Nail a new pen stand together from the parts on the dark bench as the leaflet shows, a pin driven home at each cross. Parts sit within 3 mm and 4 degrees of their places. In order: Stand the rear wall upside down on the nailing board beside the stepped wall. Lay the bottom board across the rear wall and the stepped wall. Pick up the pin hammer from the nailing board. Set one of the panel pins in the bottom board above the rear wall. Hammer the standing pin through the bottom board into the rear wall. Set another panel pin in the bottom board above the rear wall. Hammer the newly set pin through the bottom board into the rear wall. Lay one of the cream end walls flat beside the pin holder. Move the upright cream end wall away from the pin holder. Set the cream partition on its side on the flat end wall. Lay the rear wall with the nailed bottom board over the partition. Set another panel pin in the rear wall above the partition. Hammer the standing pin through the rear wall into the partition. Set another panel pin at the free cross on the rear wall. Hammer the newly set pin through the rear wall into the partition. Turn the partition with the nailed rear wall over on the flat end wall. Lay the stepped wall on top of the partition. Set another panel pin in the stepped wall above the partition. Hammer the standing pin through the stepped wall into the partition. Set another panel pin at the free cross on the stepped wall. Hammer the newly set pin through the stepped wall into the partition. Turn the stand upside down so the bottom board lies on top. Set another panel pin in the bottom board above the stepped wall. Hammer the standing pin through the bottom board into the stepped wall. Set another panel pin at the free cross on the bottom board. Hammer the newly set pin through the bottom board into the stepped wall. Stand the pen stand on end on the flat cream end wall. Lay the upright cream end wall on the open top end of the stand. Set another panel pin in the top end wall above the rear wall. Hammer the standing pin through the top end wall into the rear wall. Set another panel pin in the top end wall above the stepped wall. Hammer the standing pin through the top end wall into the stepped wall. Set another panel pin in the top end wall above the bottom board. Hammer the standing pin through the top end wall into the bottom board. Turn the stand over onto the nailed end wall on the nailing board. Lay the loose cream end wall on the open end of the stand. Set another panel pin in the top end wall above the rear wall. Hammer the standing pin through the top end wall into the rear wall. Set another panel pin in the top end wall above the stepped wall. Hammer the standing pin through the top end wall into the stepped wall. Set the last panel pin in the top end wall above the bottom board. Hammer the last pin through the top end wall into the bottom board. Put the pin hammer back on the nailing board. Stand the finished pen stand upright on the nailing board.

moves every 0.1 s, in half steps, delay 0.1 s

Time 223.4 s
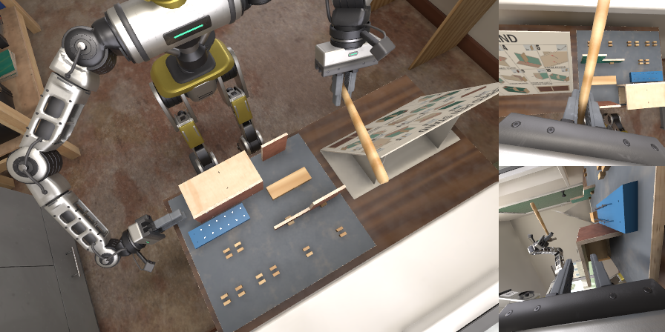C570 R442679279587500549500600501032e363638302 L544627332511591459403501476012e571600414

hold
R499500496483502497480 L483506489500502500500
R500502490466504495500 L463516477500504500500
R499504486449506492500e482480504 L441528463500504500500
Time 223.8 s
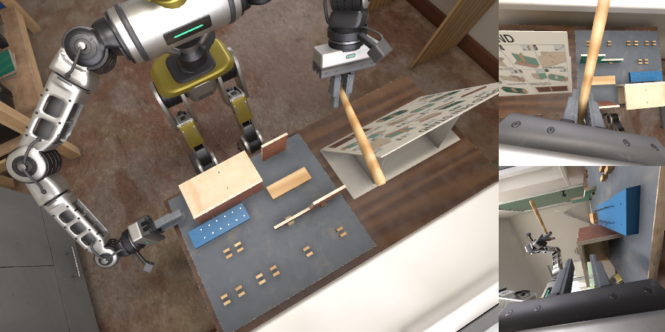C570 R443679279588503548501600492015e363637303 L542628331510591459403501477012e571599413

R499506484441508492500 L427534454500506500500
R498506482437506492500 L420536447500508500500
R498504482436504495500 L417538445500508500500
R499504484434504495500 L417540445498508500500e473498416
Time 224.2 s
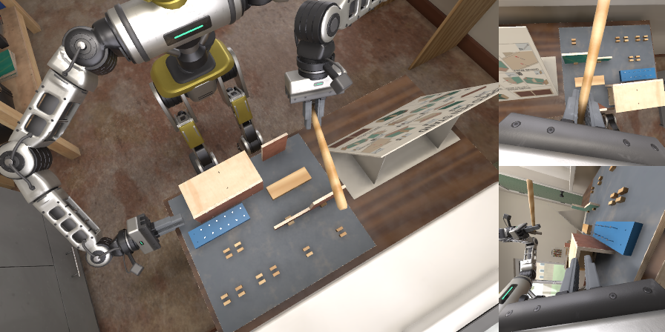C570 R443680275590517540506587451012e359634304 L526635321509591459402501481012e569599398

R496504482434502497500 L418538447498508500500e464498415
R496504482434500499500 L418538447500508500500e458502415
R498504482434500499500 L417538445500508502500
R498504482436500499500 L417538445498508500500
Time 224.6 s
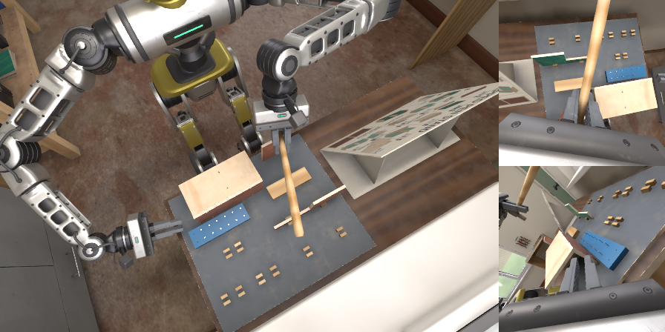C570 R442681271591531527506553416012e354630307 L508644309506591459401501487012e562599379

R498506482437498501500 L418538447498506500500
R505518487439498502500 L418538447500506500500
R513532493445498501500 L418538447500508500500
R518540500465498501500 L420536447498508500500
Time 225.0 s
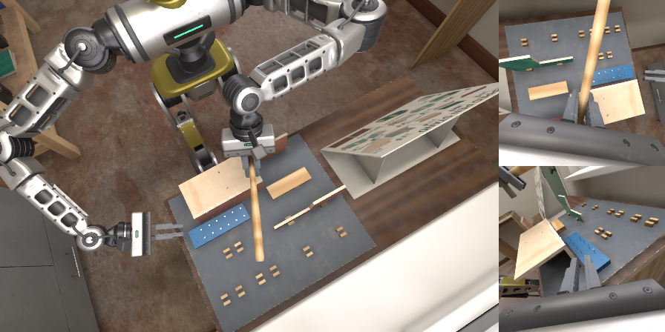C570 R443684268591541511507510401012e350628309 L491653297504591459400501492012e550603363

R520540506 L427534450498506500500
R513526505498500500500 L443526461498506500500
L460518473
L481506487
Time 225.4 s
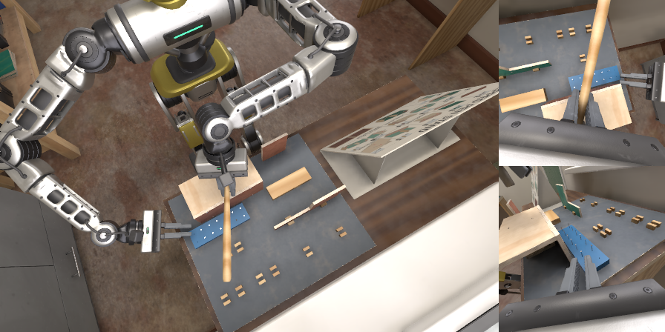C570 R446691269590542507508500400012e352632309 L476660288502591458400501497012e536607352

hold
hold
hold
hold
hold
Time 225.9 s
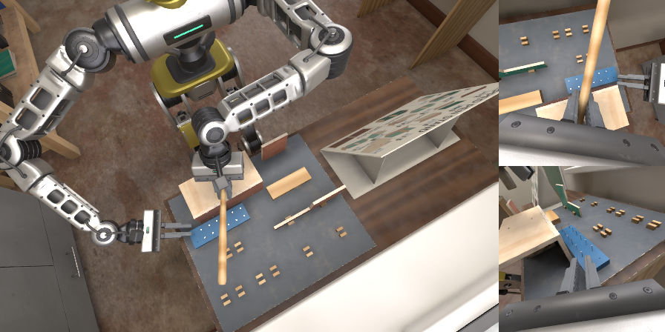C570 R446691269590542508508500400012e352632309 L475660287502591458400501497012e534608350

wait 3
R519504502
R535508503
R540512504
R531512502 L500498500
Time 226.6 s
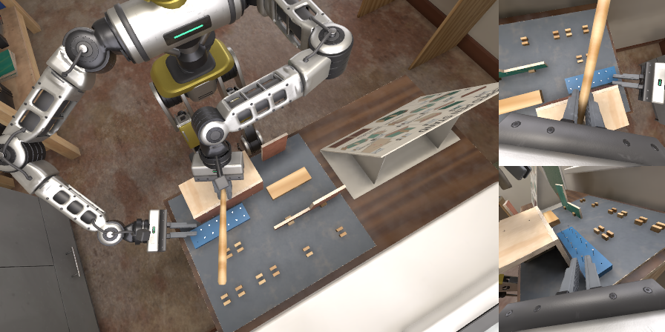C570 R451692269590542508508500400012e353633308 L475660287502591458400501497012e534608350

R519508502
hold
hold
R498500500500502500497
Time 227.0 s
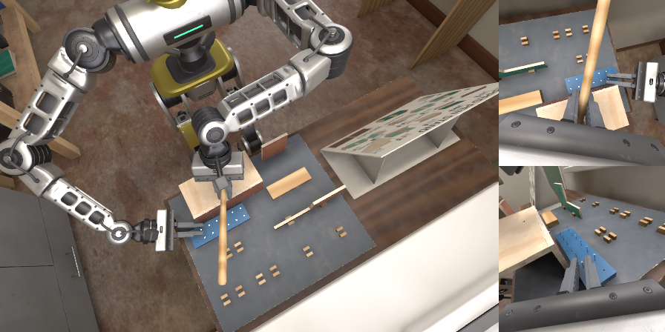C570 R454693270590542508508500400012e356635307 L475660287502591458400501497012e534608350

hold
R500500500
hold
hold
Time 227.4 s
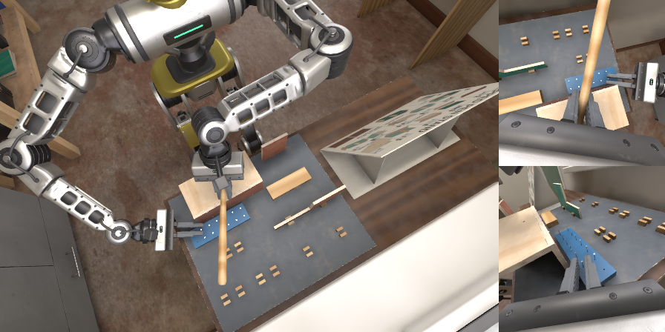C570 R454693270591542507507500400012e356635307 L475660287502591458400501497012e534608350

hold
R500500500500498500497
hold
hold
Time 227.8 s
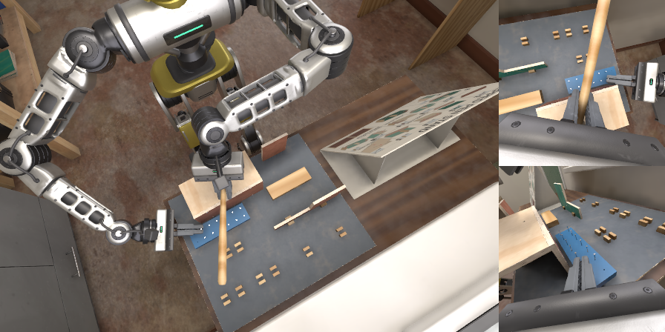C570 R454693270590542508508500400002e356635307 L475660287502591458400501497012e534608350

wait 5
R500498500
R498490500
R494482501e492482500
R493482506
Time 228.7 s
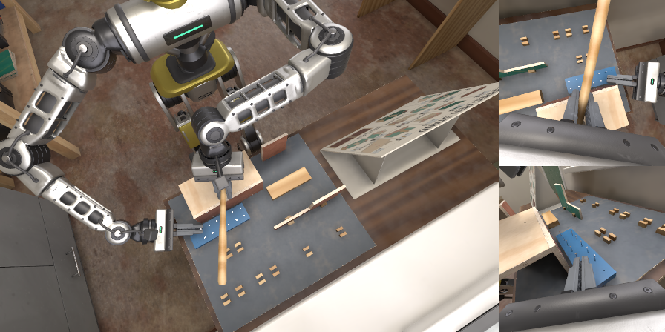C570 R454692270590542508508500400002e356635307 L475660287502591458400501497012e534608350

R494486509
R496492509
R498500502
R500520500
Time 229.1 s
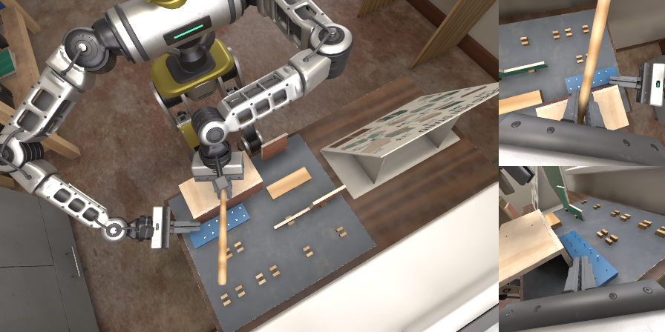C570 R452690271590542507508500400002e354632307 L475660287502591458400501497012e534608350

R500536500
R496532501
hold
R498510500
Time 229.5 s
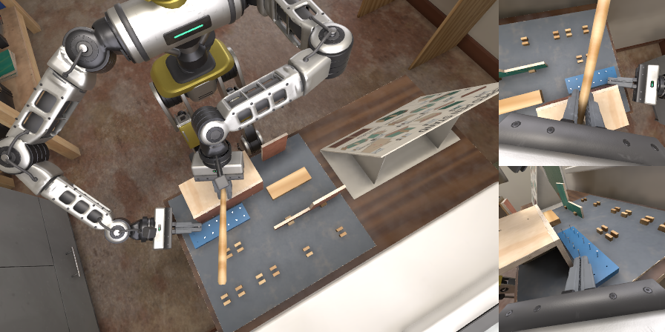C570 R452694271591541508508500400001e355635307 L475660287502591458400501497012e534608350

hold
R498510500500502502497
hold
hold
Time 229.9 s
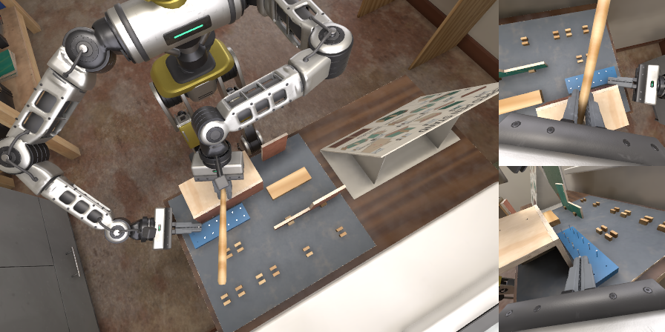C570 R452694271591541507508500400001e355635307 L475660287502591458400501497012e534608350

R498510502501500504506
hold
hold
hold
hold
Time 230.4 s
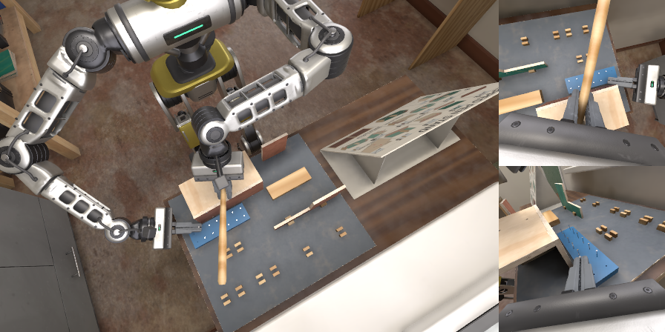C570 R452694271591541507507500400001e355635307 L475660287502591458400501497012e534608350

R498488502500498502490
R498466502
R500440498
R496428499498496502500
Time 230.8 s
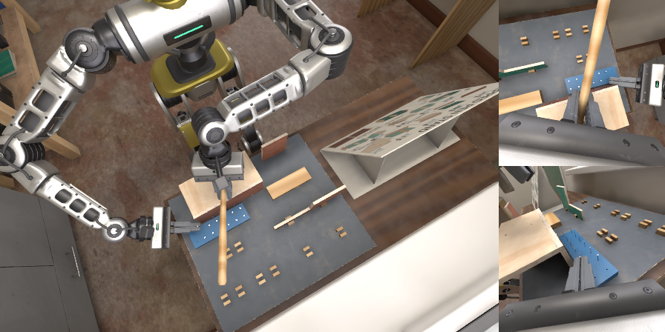C570 R452689271591542507508500400001e354633307 L475660287502591458400501497012e534608350

R494414499500492500500
R497406507500488500500
R517426535500484500500
R542458565500480500500
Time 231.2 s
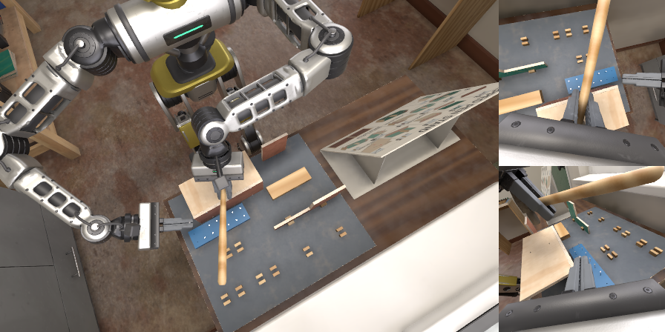C570 R452671272590542513514499401001e350625309 L475660287502591458400501497012e534608350

R557492582500478500500
R562514583500480500500e528512478
R564526575500486498500e534514475
R561526561500490498500
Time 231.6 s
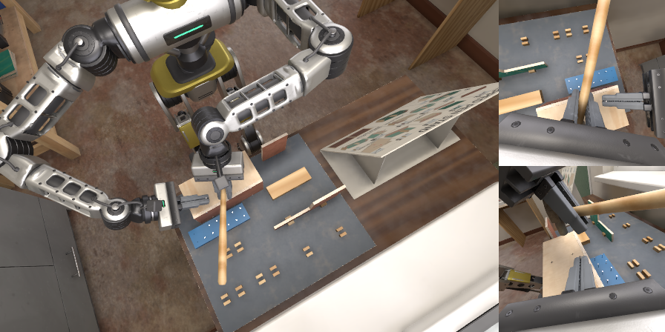C570 R464670289587542526529500404001e353625306 L475660287502591458400501497012e534608350

R551522541
R538518525
R519510513
hold
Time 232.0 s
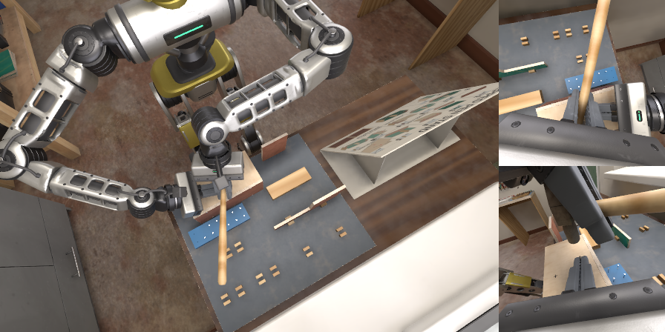C570 R474674297586542529532499405001e360629301 L475660287502591458400501497012e534608350

R500500500
hold
hold
R500504500500500502500
R500510500501500504500
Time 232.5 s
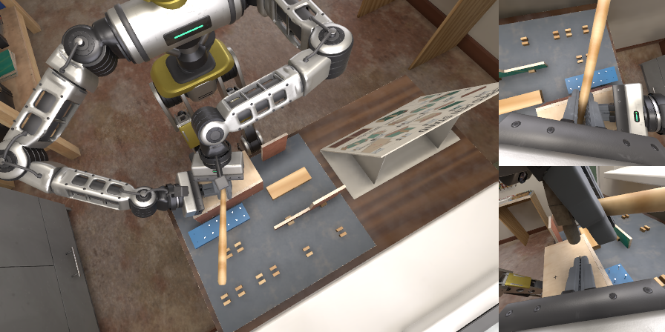C570 R474674297586542528532499405001e361629301 L475660287502591458400501497012e534608350

R500510500
R500508502
R498506502
hold
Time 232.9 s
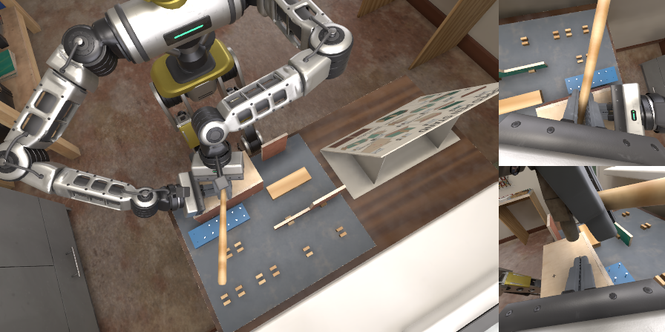C570 R474676297586543529532500405001e361629301 L475660287502591458400501497012e534608350

hold
L500510500
L502566500500500502500e502526500
Re500500500 L504604499e502550500
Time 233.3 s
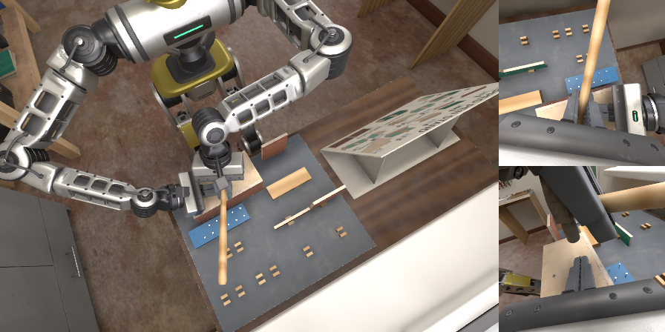C570 R474676297586543528531500405001e361630301 L475662287502591458400501497012e534608350

Re500500500 L500524500500502502500e502512500
L495446503
L497492496
R498504500 L504570501
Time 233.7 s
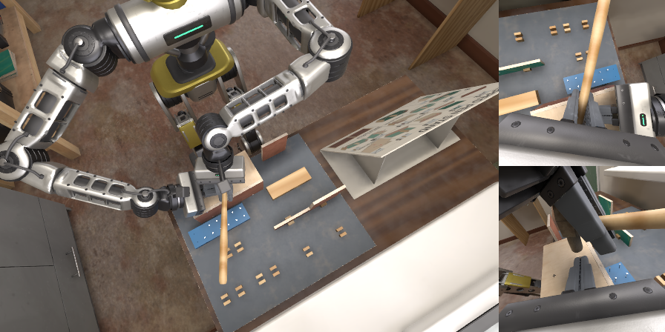C570 R474676297586543529532500405001e361630301 L475664286500590457400499498012e534610350

L504524499
L498438500
L493442497
R498504500498500502500 L498492502
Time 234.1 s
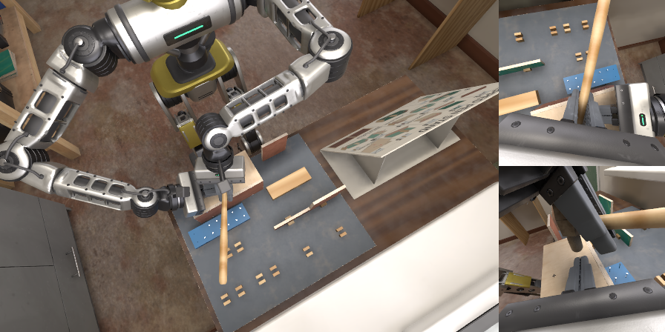C570 R474676297586543529532500405001e361630301 L475662286501591458400499497012e534610350

L502536500
L504538497
L500528500
L500518500
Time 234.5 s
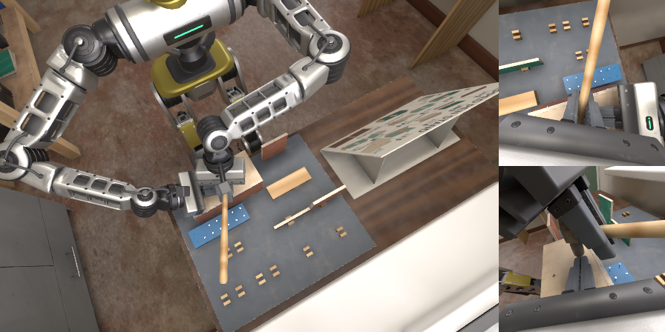C570 R474676297586543528532500405001e361629301 L475669287501591458400500498012e534612350

L500510500
hold
R500504500
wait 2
L498484500
L498462500
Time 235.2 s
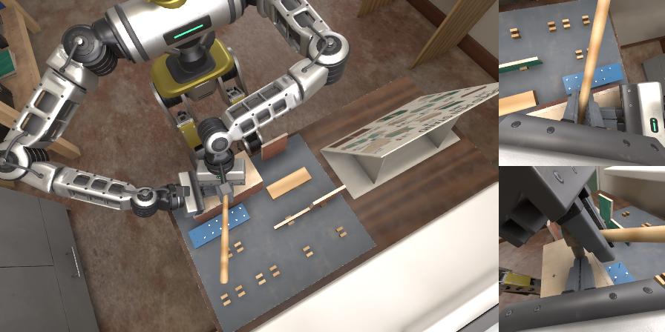C570 R474676297585543528532500405001e361629301 L475670287500591458400499498012e534613350

L498448500
L498452502500500502500
L498470502
L500488500
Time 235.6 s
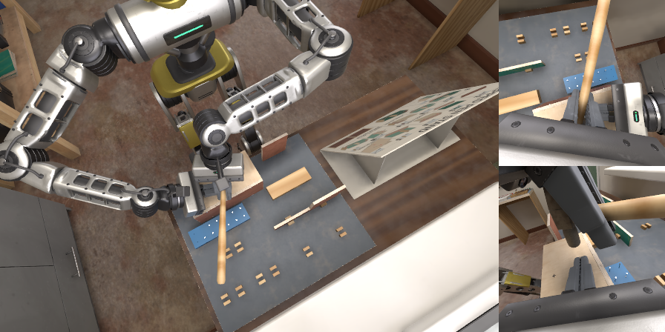C570 R474676297585543529532500405001e361629301 L474661287500591458400499498012e534609350

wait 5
L500500500
hold
hold
R500500500500500500500
hold
hold
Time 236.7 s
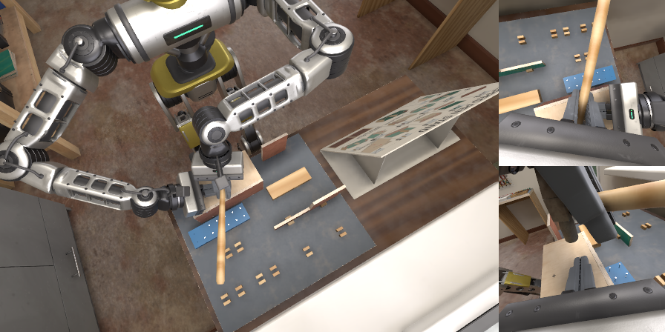C570 R474676297586543529532500405001e361629301 L474660287500591458400499498012e534608350

hold
R500500500500500500510
R500500500500500500507
hold
hold
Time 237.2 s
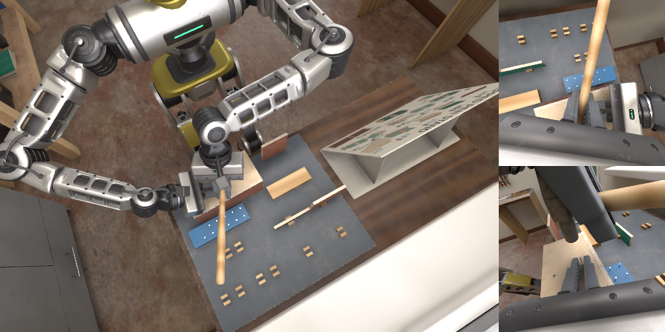C570 R474676297586543529532500405005e361629301 L474660287500591458400499498012e534608350

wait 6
R500498498
R495498497
R493500497
R496506501
